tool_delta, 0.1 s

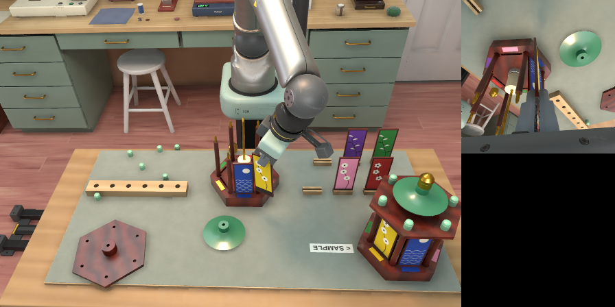R 49 610 644, -30 92 27, -53 7 -84, 3. Camera 820, -3 67 74, 100 4 0

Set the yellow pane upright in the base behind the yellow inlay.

R460530516509502516497
